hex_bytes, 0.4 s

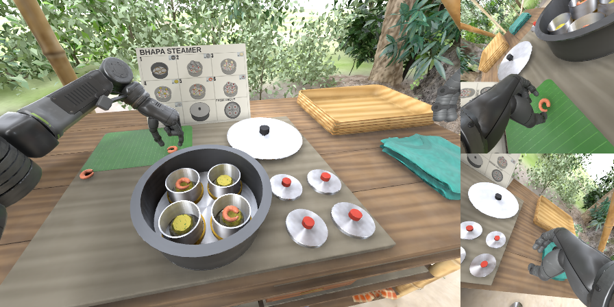R 346 139 242, 0 100 -1, 6 1 100, 33, tips 15 23 124, 23 71 125, 7 71 125, -10 40 66, -21 39 59. L -192 329 463, 0 100 0, -100 0 2, 26, tips 14 -19 125, 15 -75 125, 7 -43 74, -10 -40 66, -21 -39 60. Base. Camera 381, -1 63 78, 100 1 0

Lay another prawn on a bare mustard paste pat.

800800800800800800A738008008008008008008008008008008008008008008007FC7FF8AB800800800B79800800800800800800800800800800800800800800800800800800
